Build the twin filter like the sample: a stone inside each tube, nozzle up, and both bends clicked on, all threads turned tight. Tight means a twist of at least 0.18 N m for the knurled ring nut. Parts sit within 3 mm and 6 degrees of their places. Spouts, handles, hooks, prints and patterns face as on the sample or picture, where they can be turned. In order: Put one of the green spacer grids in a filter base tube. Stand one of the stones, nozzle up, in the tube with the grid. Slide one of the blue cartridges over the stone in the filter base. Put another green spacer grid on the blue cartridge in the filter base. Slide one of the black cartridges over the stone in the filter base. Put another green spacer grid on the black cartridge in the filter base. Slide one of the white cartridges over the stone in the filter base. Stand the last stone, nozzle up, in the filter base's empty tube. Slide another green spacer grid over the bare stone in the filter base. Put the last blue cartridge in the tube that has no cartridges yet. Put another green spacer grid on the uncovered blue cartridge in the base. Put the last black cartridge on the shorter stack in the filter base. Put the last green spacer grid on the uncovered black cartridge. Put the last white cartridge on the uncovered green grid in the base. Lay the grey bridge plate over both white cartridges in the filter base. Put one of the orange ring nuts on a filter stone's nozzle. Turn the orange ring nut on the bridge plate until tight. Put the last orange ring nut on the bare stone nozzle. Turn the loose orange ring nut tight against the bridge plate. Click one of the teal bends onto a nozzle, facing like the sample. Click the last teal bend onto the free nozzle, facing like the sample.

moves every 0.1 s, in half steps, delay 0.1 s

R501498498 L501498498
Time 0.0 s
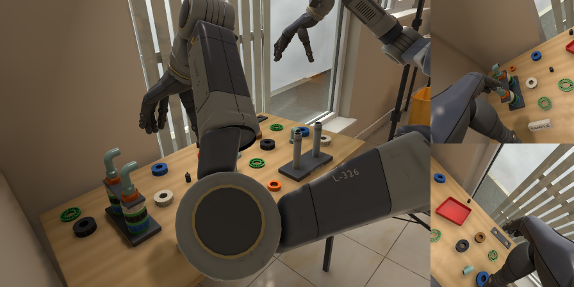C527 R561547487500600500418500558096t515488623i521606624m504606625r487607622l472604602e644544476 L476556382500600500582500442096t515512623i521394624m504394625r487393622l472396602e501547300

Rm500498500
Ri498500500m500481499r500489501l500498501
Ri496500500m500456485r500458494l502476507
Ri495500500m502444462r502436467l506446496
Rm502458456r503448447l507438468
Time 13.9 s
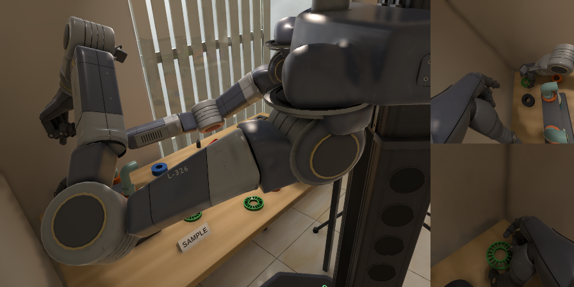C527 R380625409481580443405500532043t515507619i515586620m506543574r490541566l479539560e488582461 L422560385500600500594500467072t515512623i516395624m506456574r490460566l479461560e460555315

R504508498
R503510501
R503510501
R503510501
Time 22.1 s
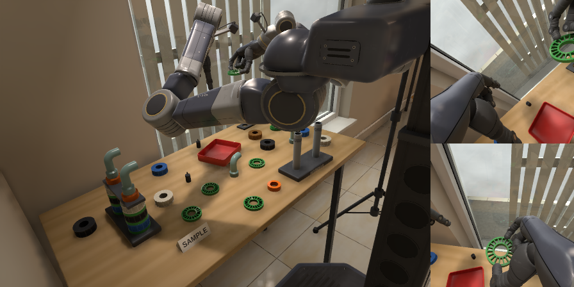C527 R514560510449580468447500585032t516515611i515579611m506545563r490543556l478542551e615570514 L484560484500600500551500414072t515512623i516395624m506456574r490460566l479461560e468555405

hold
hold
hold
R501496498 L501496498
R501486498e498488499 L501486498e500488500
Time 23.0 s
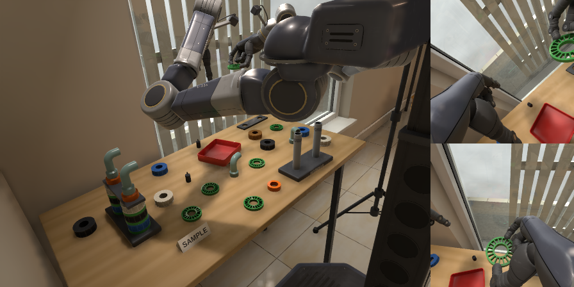C527 R514554510449580468447500585032t516515611i515579611m506545563r490543556l478542551e615565514 L484554484500600500551500414072t515512623i516395624m506456574r490460566l479461560e468550405

R501450498e497454501 L501450498e501454503
R501456498e500458500 L501456498e500458500
R501458498e500458500 L501460498e500460500
R501458498e500458500 L502458496e500460500
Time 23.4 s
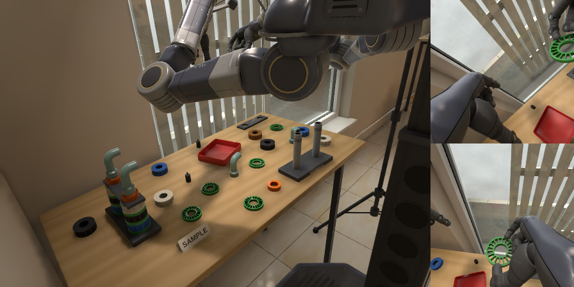C527 R514543510449580468447500585032t516515611i515579611m506545563r490543556l478542551e614554514 L484543484500600500551500414072t515512623i516395624m506456574r490460566l479461560e468540406

R501458498e500460500 L502460496e500460500
R502458496e498462499 L501460498e500460500
R502456496e498460499 L501456498e501460503
R501456498t502507499e500458500 L501456498e501458503
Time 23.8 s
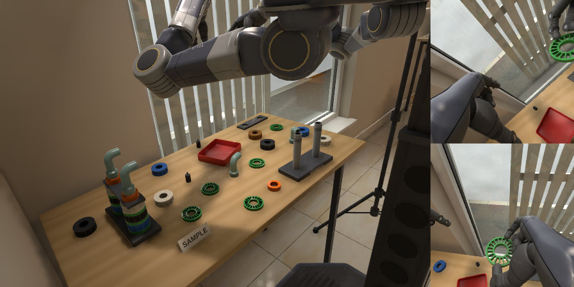C527 R514533510449580468447500585032t516515611i515579611m506545563r490543556l478542551e614545514 L484534484500600500551500414072t515512623i516395624m506456574r490460566l479461560e468531406

R503458499e500460500 L501458498e500460500
R503460499e500462500 L502460496e500460500
R501462498e498462499 L502462496e500462500
R501466498e501464498 L501466498e501466498
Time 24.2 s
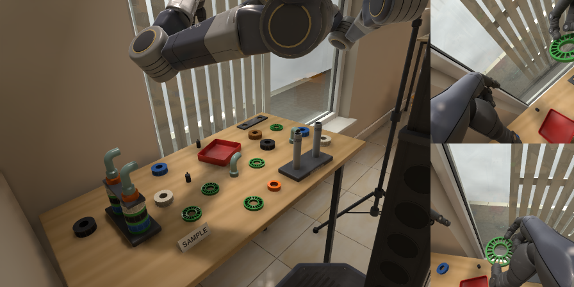C527 R514524510449580468447500585032t517514611i515578611m506545563r490543556l478542551e614536514 L484524484500600500551500414072t515512623i516395624m506456574r490460566l479461560e468521406

R502474496e502472496 L501474498e501472498
R502486496e501484498 L501486498e501484498
hold
R501498498
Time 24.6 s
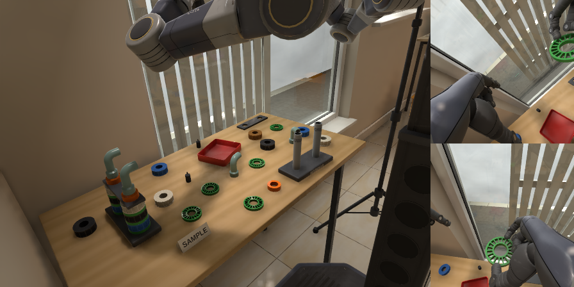C527 R514520510449580468447500585032t517514611i515578611m506545563r490543556l478542551e615530514 L484520484500600500551500414072t515512623i516395624m506456574r490460566l479461560e468515405

hold
L503496497
Rt499507499 Lt500499500i500501500
R503502493500498500500 L501504494t500491501i500509501
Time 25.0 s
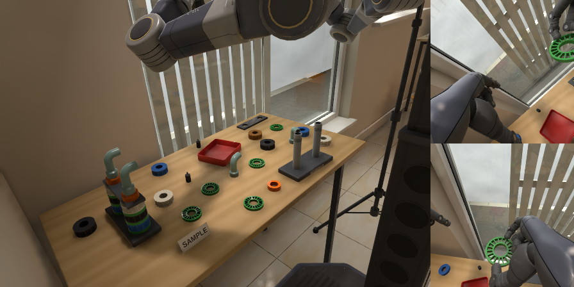C527 R514520510449580468447500585032t517514611i515578611m506545563r490543556l478542551e615530514 L484520484500600500551500414072t515512623i516395624m506456574r490460566l479461560e468515405

R508508486500492500500 L498516490500502500500t500489501i500511501
R515522476500486500500 L493534482500506500500t500486500i500515497
R522534466500480500500 L491554472500510500500t500488495i500514490
R527544453500472500500 L488572464500512500500t500487487i500515483
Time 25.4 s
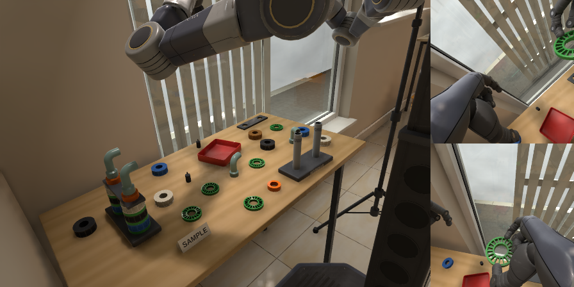C527 R517524507451580464441500581032t516515611i515579611m506545563r490543556l478542551e617533512 L483526481500600500548500412050t515499624i516410623m506456574r490460566l479461560e467519402

R533552445500466500500 L486586459500514500500t501488484i501511486e505570430
R535556441500464500500 L484592456500514500500t501490487i501510492e511572420
R535556441500462500500 L483594455500514500500t501490494i501505499e524572421
R535558441500462500500 L482594457500516500500t500490497i501507498m500500499r500500499l500500498e532572422
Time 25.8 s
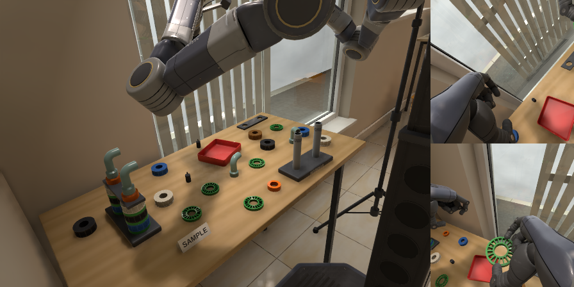C527 R524536494462580453422500563032t516515611i515579611m506545563r490543556l478542551e624544505 L479545473500600500539500408027t517484608i517426608m506456574r490460566l479461560e468534387

R535558441500462500500 L484594458500516500500t500496499i500503500m500500501r501500500l500500499e539566426
R535558441500462500500 L484594456500514500500t500498499m500500501e547562429
R537558442500464500500 L483594455500514500500r500500501l500500501e552556431
R537558440501464498500 L483594455500516500500t500499500e556548437
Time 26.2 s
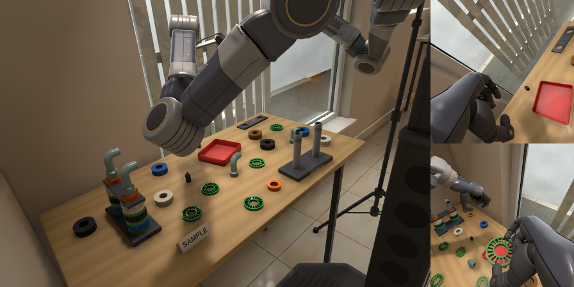C527 R531547483475580445409500541032t516515611i515579611m506545563r490543556l478542551e631555495 L476564464500600500529500404019t517477606i517430607m506457575r491460566l479461559e477550370

R536558439501462498500 L484594456500516500500t500494498i501509497m500500498r499500499l500500499e557542444
R535558441500462500500 L484596456500514500500t501485495i503517493m500500497r500500497l501500497e557536451
R535558441500464500500e515522461 L484594458500514500500t500501500i500499500m500500499r500500501l501500500e554528458
R535558441500464500500 L482592457499516502500t500505502m500500501r500500501e548522465
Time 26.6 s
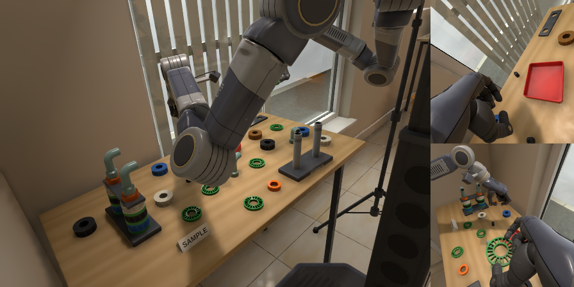C527 R540562468493580440401500510032t516515611i515579611m506545563r490543556l478542551e634562484 L471589454501600501517500401004t517468604i519441604m506457573r490460564l479461558e490560357

R535560441500462500500 L483594455499516502500i498489504l500500502e543516471
R535558441501462498500 L486586459500514500500e534512478
R536558439503464499500 L487574466500512500500e524508486
R534558443502466501500 L490556474500508500500e514504493
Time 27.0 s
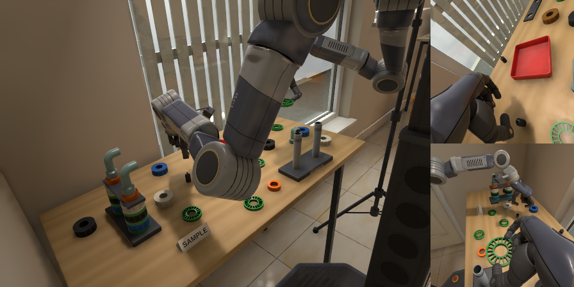C527 R549576454511580441402500482032t516515611i515579611m506545563r490543556l478542551e637566476 L468609445501600500505500400017t517476606i517430607m506457574r490460566l479461560e500564350

R531556446500466500500 L495538482500506500500
R527550455500472500500 L498520490499504502500
R521542468500480500500
R513532480500488500500
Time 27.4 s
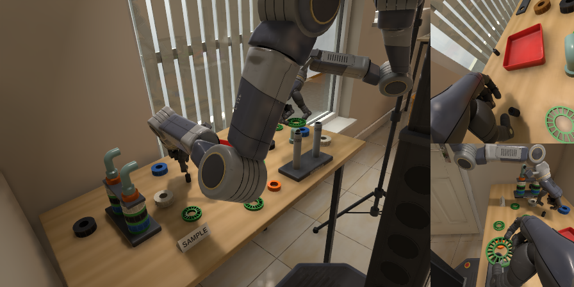C527 R555588444524580445408500460032t516515611i515579611m506545563r490543556l478542551e639567471 L466616442500600500501500400018t517476606i517430608m506457574r490460566l479461560e503564349

R507520490
R503510497
hold
hold
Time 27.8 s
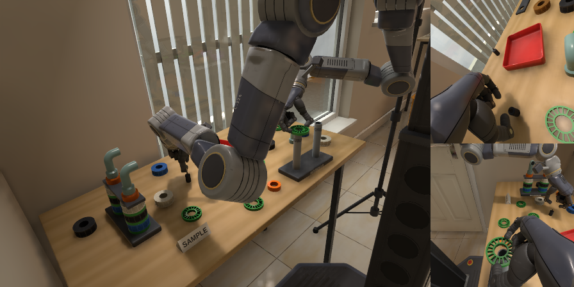C527 R556592442526580446410500456032t516515611i515579611m506545563r490543556l478542551e640567471 L466616442500600500501500400018t517476606i517430608m506457574r490460566l479461560e503564349

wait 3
L503498497
hold
hold
R502498501 L500500500
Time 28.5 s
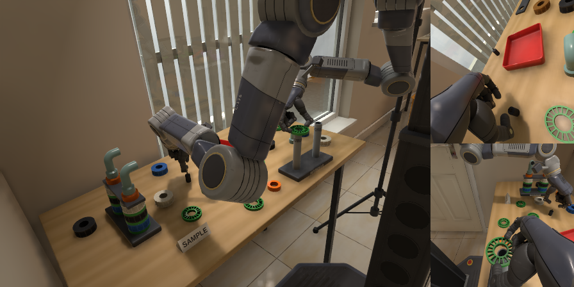C527 R556592442526580446410500457032t516515611i515579611m506545563r490543556l478542551e640567471 L466616441500600500501500400018t517476606i517430608m506457574r490460566l479461560e503564349

R501500503 L499512502
R501502503 L497528501
R501504503t501506499i500494498 L497542501
R502506505 L499548502
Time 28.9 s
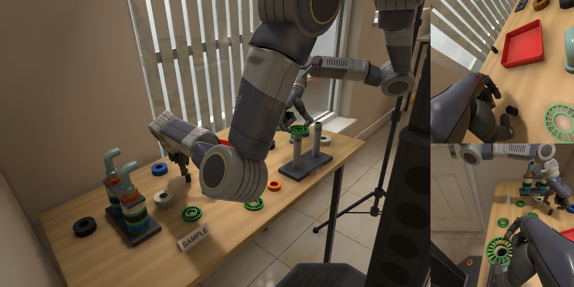C527 R556592443526580446410500457032t516515611i515579611m506545563r490543556l478542551e640567471 L466620442500600500501500400018t517476606i517430608m506457574r490460566l479461560e503565350

R501508503 L502536501
R502510501 L501518498
R503510499 L501506498
R503508499
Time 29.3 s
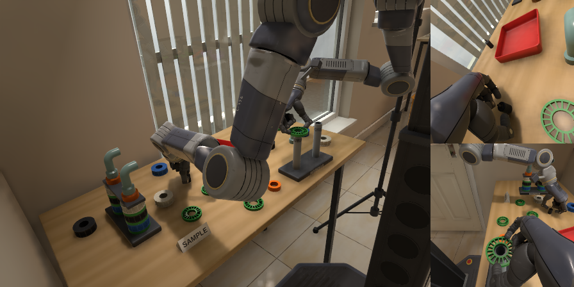C527 R556594443526580446410500457032t516514611i515579611m506545563r490543556l478542551e640567471 L465627442500600500501500400018t517476606i517430608m506457574r490460566l479461560e504566352

hold
hold
Lt501496500i501504500
Lt501488500i502512500
Li501512500
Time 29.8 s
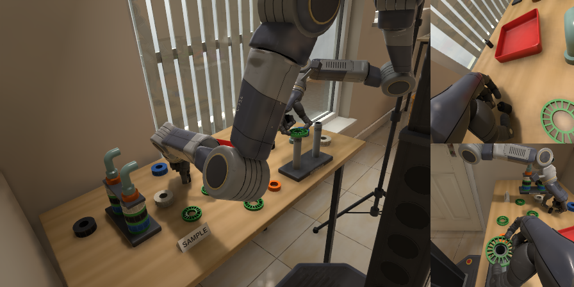C527 R556595443526580446410500457032t516515611i515579610m506545563r490543556l478542551e640567470 L465627442500600500501500400017t517476606i517431608m506457574r490460566l479461560e504566352

L503500499i500505500
Lt500501500
Lt500504498i501503498m500500499r500500499l500500499
Lt500502498i501506497m500500497r500500497l500500497
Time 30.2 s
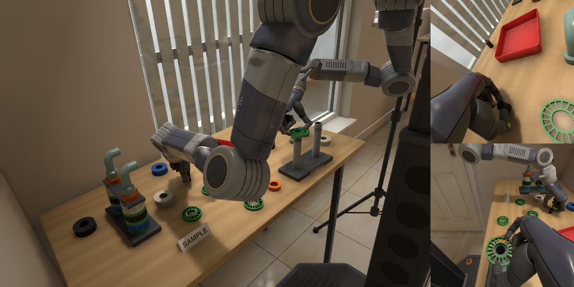C527 R556595443526580446410500457032t516515611i515579610m506545563r490543556l478542551e640567470 L465627442500600500501500400005t517467607i518438608m506457574r490460566l479461560e505566352

Lt500500497l501500497
Lt501495498i501505498m500500497r500500497
Li501505499m500500497r500500497l501499498
Lm500500497l501500498
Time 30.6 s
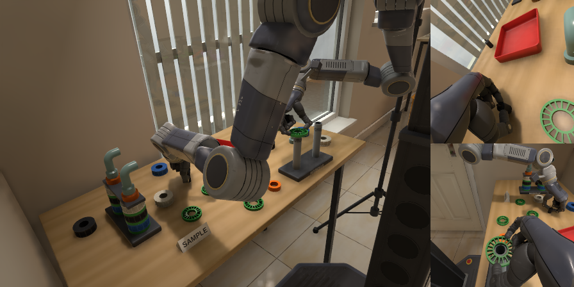C527 R556595443526580446410500457032t516515611i515579610m506545563r490543556l478542551e640567470 L465628442500600500501500400006t518470605i518441607m506457571r490460563l479461557e505566352

Lm500500497r500500497l500500498
Lm500500497r500500497l500500498
Lt499497498m500500497l500500498
R503506499
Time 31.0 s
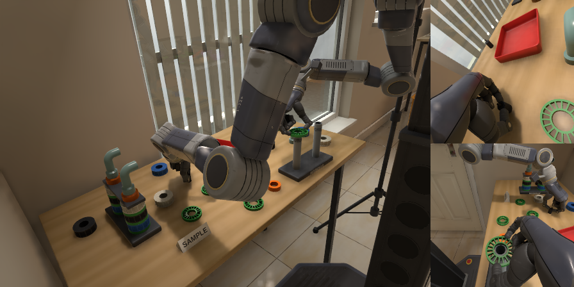C527 R556595443526580446410500457032t516515611i515579610m506545563r490543556l478542551e640567470 L465627442500600500501500400004t519468606i519441608m506456567r490460560l479460554e505566352

R503514499 Li501507497m500500497r500499498l500499498
R503528499
R502542501 L502498501
R502556501 L502492501m500499499r500499499l500499499
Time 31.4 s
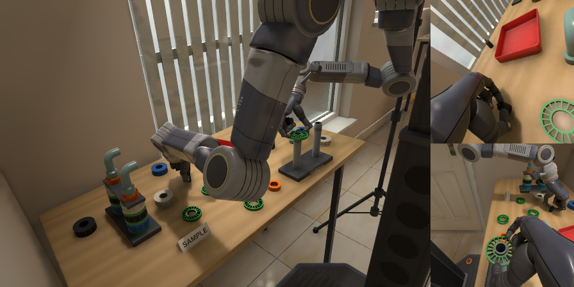C527 R556598443526580446410500456032t517515611i515579610m506545563r490543556l478542551e640567470 L465627442500600500501500400004t518468606i518441608m506456564r490460557l478460552e505566352

R502564501 L504482500
R502568501 L513470499500506500500
R502568501 L525460498500512500500t500498498m500499500r499498499e492492488
R503562499 L540448498500516500500e492490483
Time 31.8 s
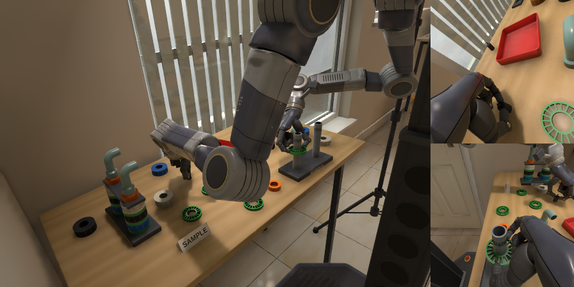C527 R556610443526580446410500456032t517515611i515579610m506545563r490543556l478542551e640568468 L466625442500600500501500400005t518468606i518441608m506456563r490459557l478459551e504566351

R503554499t499504499i500496499 L555440500500522500500
R502536501t500501500i500498500 L569438502500528500500
R502518501t500499501i500501501 L576440501500532500500
Rt500499503i500502504 L579440500500534500500
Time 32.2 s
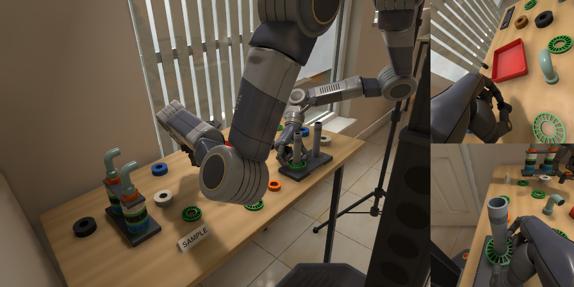C527 R556624443526580445410500456032t516515610i515580610m506545563r490543556l478542551e638569467 L478611442500600500483500401005t518468606i518441608m506455563r490457556l478458551e503564347

Rt500497506i500503506 L581438501499536497500
R498490504t500496507i500503507 L581438501499536497500
R495480511i500504506m500499505r500500503l501498502 L578440502500534500500
R495468522t499497502m500498507r500499504l500499503 L581446501500534500500
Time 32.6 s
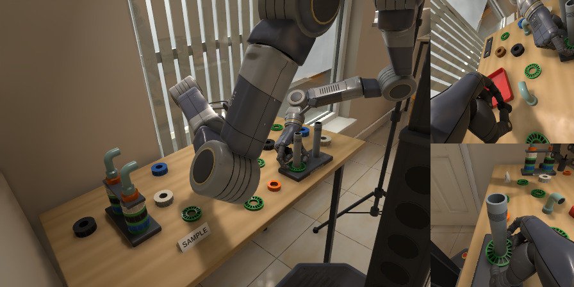C527 R556624444526580446410500456038t517511616i515584617m506545563r490543556l478542551e638569467 L496598442500600500457500410005t518468606i518441608m506455563r490457556l478458551e499561347

R496456533500504500500t499497501m500498508r500498507l500499504 L585454500499534497500
R501444547500510500500m500500506r500499504l500499503 L590466500498534499500e472492529
R508434556500514500500t499498501m500501504r500500504l501497504 L591478501500534500500e477496533
R518430563500518500500r500500502l501498503 L596488501501534498500e485502539
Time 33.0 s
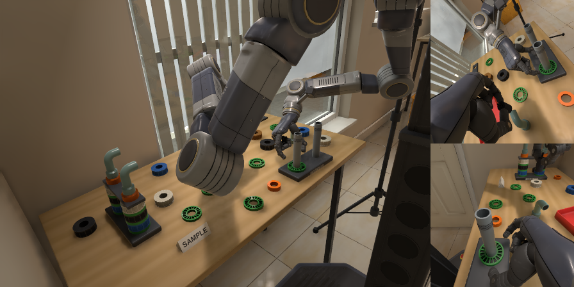C527 R555615451524580445408500460042t516508619i515586620m506542571r490541562l478541555e638568469 L514588443500600500435500424005t518468606i518441608m506455563r490457556l478458551e493559352

R527430567500522500500r500500502l501500504 L600494501501534498500e490508548
R533430569500526500500m500500501r500500502l500500502 L600498501500534500500
R533432569500526500500r500500502 L598500500500532500500
R533444569500526500500r500499501l500500501 L590504500501530498500
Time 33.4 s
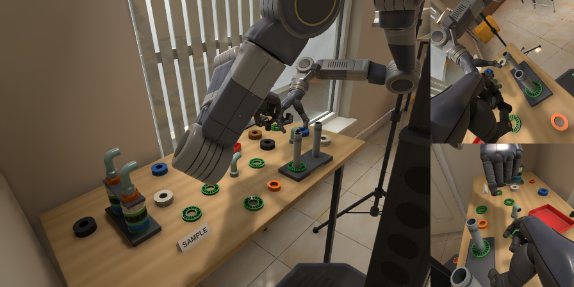C527 R560599466514580442403500476043t515507620i515586620m506544574r490541565l479539559e646565470 L536586443500600500417500444005t518468606i518441608m506455563r490457556l478458551e490560363

R533460569498526499500r500499501 L577506499501526498500
R533484569498526499500 L559510500500520500500
R533512569500526500500 L542510499500514500500
R533538569500526500500 L522510499
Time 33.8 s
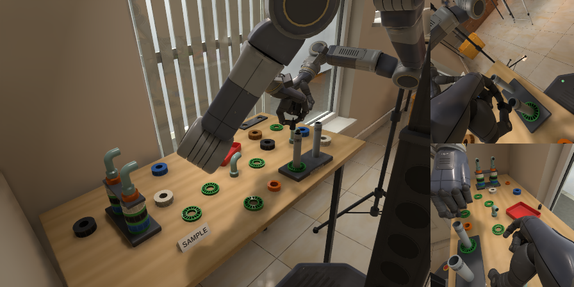C527 R566590480504580440400500494043t515507620i515586620m506543574r490540566l479539560e651562470 L552587443500600499408500460005t518468606i518441608m506455563r490457556l478458551e491562375

R533556569500526500500 L507508499503502499500
R531566568500526500500 L501506498
R532566567501524498500 L499502497
R529558559503522499500e498500504
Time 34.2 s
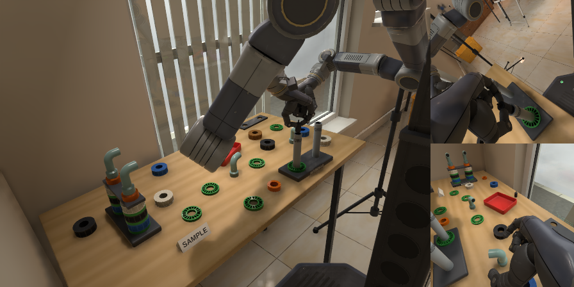C527 R573602498490579440401500517043t515507620i515586620m506543574r490540566l479539560e652563466 L556590444500600500406500465005t518468606i518441608m506455563r490457556l478458551e492563376

R524548550503520499500e499498506
R518534534503514499500
R511522520502508501500
R503510508
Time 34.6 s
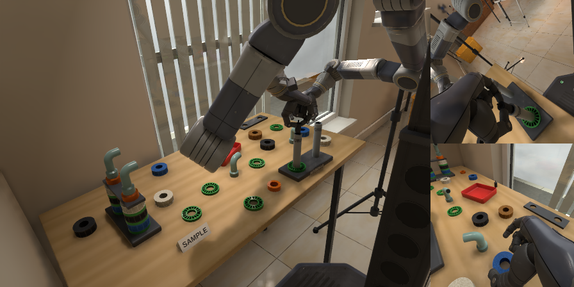C527 R578613510482580443405500531043t515507620i515586620m506543574r490540566l479539560e651563467 L556590444500600500407500464005t518468606i518441608m506455563r490457556l478458551e492563376

hold
hold
Lt499498499i501508496
hold
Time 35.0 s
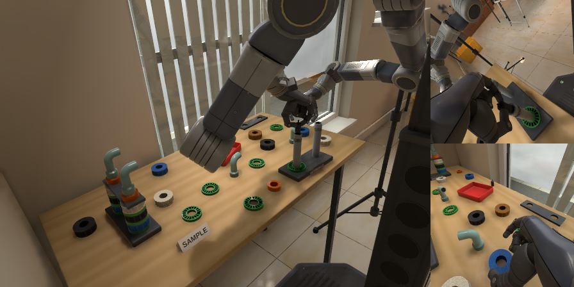C527 R579614511480580443405500532043t515507620i515586620m506543574r490540566l479539560e651563468 L556590444500600500407500464005t518468606i518441608m506455563r490457556l478458551e492563376

hold
hold
R500498496 L500500496
hold
hold
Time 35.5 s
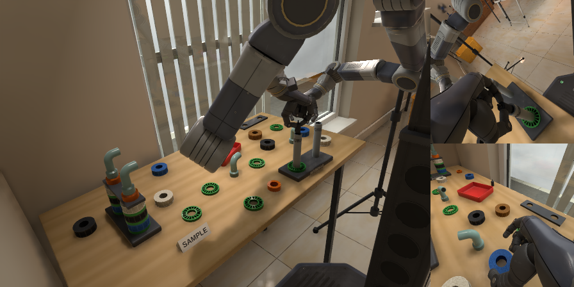C527 R579614511480580443405500532043t515507620i515586620m506543574r490540566l479539560e651563467 L556590444500600500407500464005t518468607i518441608m506455563r490457556l478458551e492563375

hold
R501514498 L501500498502500501500t500496497i502509495
R501532498 L501500498506500501500t500495497
R499546497500502500500 L501502498512500503500
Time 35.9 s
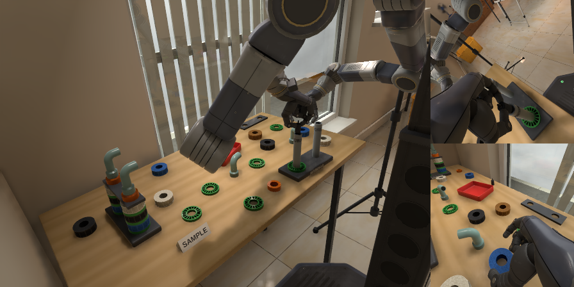C527 R579615511480580443405500532043t515507620i515586620m506543574r490540566l479539560e650563467 L556590443500600501407500464005t518468607i518441608m506455563r490457556l478458551e492563375

R499552497 L501504498512500503500i502509494
R499540497501500498500 L501502498508500501500
R501522498 L501502498504500500500
R501508498 L501502498
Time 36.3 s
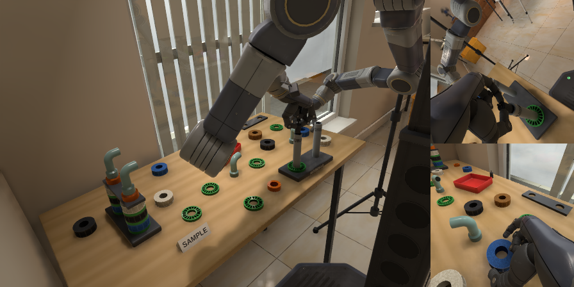C527 R579626511481580443405500533043t515507620i515586620m506543574r490540566l479539560e647565468 L556591444499600508407502464005t518468607i519441608m506455563r490457556l478458551e492563372

hold
L500504496
L499508497
L501508498
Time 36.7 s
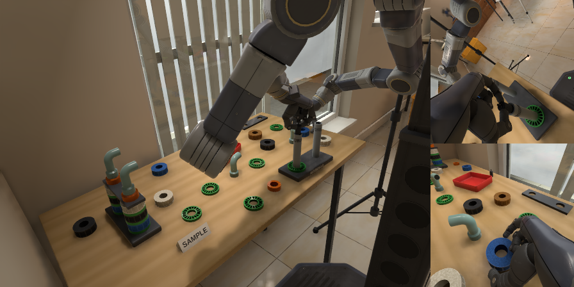C527 R579627511481580443405500533043t515507620i515586620m506543574r490540566l479539560e647565468 L556591444499600509407502464005t518468607i519441608m506455563r490457556l478458551e492563371

L501508498
hold
hold
Rt500502497i500496494
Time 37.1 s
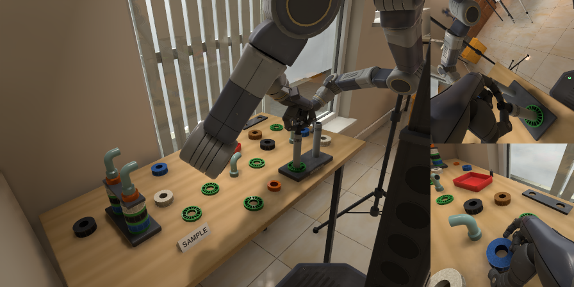C527 R579626511481580443405500533043t515507620i515586620m506543574r490540566l479539560e647565468 L556592444499600509407502464005t518468607i519441607m506455563r490457556l478458551e492563370

Rt501510488i501490487
Rt501509495i500498500l500500499
Rt500506498i500497501m500500498r500501498l500500498
Rt500506502i501493502m500500497r500500497l501500497
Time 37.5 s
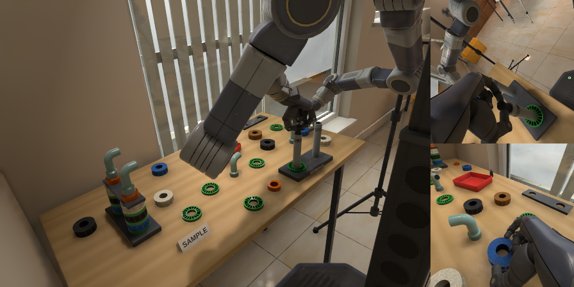C527 R579627511481580443405500533033t516515612i515581615m506543574r490540566l479539560e647565468 L556592444499600509407502464005t518468607i519441607m506455563r490457556l478458551e492563370

Rt500506500i502488496m500500497 Li501508496
Ri501490497m500500497r500500497l501501497
Rt501507498i501492497m500500497r500500497
Rm500500497r500500497l500500498
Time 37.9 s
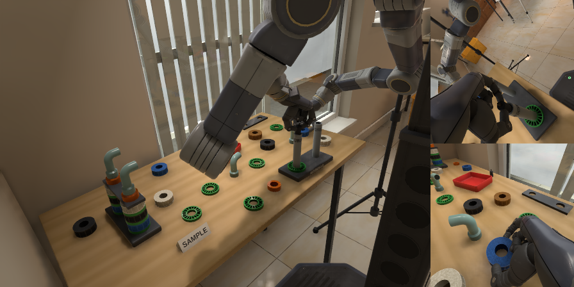C527 R579627511481580443405500533031t515514614i516578615m506544571r490540563l479539557e647565468 L556592444499600509407502464005t518468607i520441607m506455563r490457556l478458551e492563370

Rm500500497r500500497l500500498
Rm500500497l500500498
Ri500492497m500500497r500501497l500501498
L500498500
Rt500508498i501492497m500500497l500501498 L500496500
Rm500501498r499501498 L501490498
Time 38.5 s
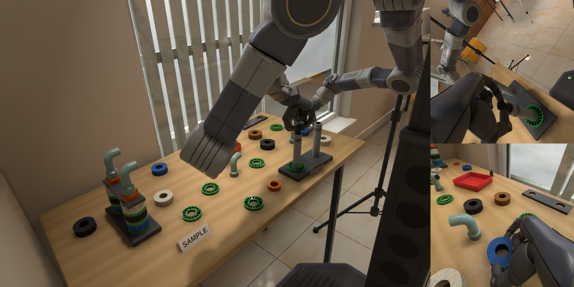C527 R579627511481580443405500533031t516514613i515578613m506544565r490541558l479540553e647565468 L556592444499600509407502464005t518468607i520441607m506455563r490457556l478458551e492563371

L499486497
L499488497t501494496i500508496
L501492498
Rt501508499m500501499r500502499l500501499
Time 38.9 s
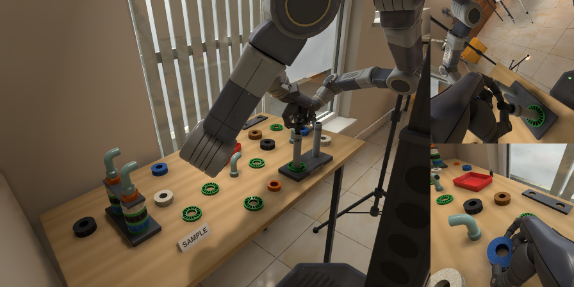C527 R579627511481580443405500533032t515515612i516578613m506544563r490542556l478541551e647565468 L556590444499600509407502464005t518468607i520441607m506455563r490457556l478458551e492563372

L501498498
hold
hold
L500500496498500499500t499495497i501508497
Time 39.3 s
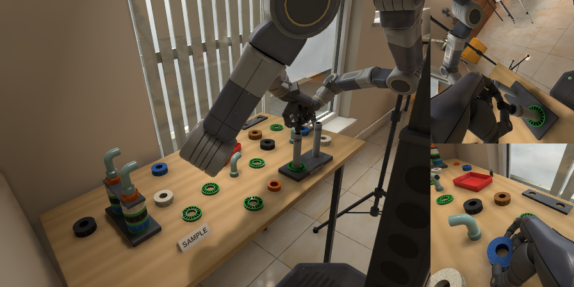C527 R579627511481580443405500533032t515515612i516578613m506545562r490543556l478542550e647565468 L556590444499600509407502464005t519468607i518441607m506455563r490457556l478458551e492563372

L499502493496500498500
L499504493495500498500t499496497i501507497
L501504494493500497500
L501504494
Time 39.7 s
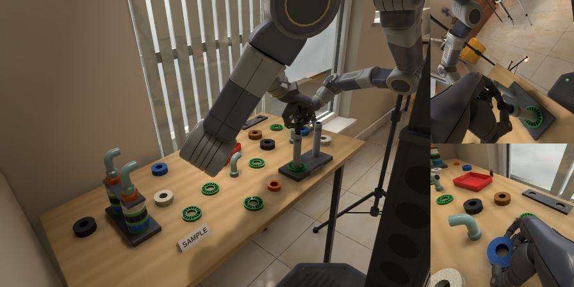C527 R579627511481580443405500533032t515515612i516578613m506545562r490543556l478542550e647565468 L556590443500600505407502464005t518468607i518441608m506455563r490457556l478458551e492563372

L500504496t500497497
L501504498
L501506498i501506497
L501508498
